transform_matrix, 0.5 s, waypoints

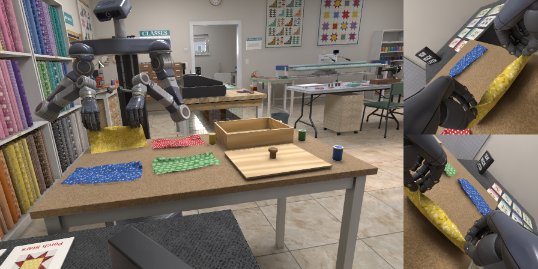R 359 -116 103, 7 2 -100, 96 26 7, 0, tips 15 42 122, 21 56 124, 4 56 124, -12 53 122, -27 55 109. L 358 48 102, 6 -2 -100, -96 26 -7, 0, tips 15 -43 123, 21 -57 125, 4 -56 124, -12 -52 121, -28 -54 109. Base. Camera 1497 207 360, -95 14 -28, 16 99 -5
right matrix: -0.260 0.963 0.071 0.359 0.966 0.259 0.017 -0.116 -0.002 0.073 -0.997 0.103; gripper: 0.000; thumb: 0.015 0.042 0.122; index: 0.021 0.056 0.124; middle: 0.004 0.056 0.124; ring: -0.012 0.053 0.122; little: -0.027 0.055 0.109
left matrix: -0.257 -0.964 0.064 0.358 -0.966 0.257 -0.016 0.048 -0.001 -0.066 -0.998 0.102; gripper: 0.000; thumb: 0.015 -0.043 0.123; index: 0.021 -0.057 0.125; middle: 0.004 -0.056 0.124; ring: -0.012 -0.052 0.121; little: -0.028 -0.054 0.109
base: 0.000 0.000 0.000

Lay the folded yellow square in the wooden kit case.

right matrix: -0.260 0.963 0.069 0.368 0.966 0.260 0.018 -0.115 -0.001 0.071 -0.997 0.210; thumb: 0.016 0.045 0.121; index: 0.021 0.053 0.123; middle: 0.004 0.057 0.124; little: -0.028 0.055 0.109
left matrix: -0.258 -0.964 0.069 0.368 -0.966 0.257 -0.021 0.049 0.002 -0.072 -0.997 0.210; thumb: 0.016 -0.047 0.121; index: 0.021 -0.052 0.123; middle: 0.004 -0.055 0.124
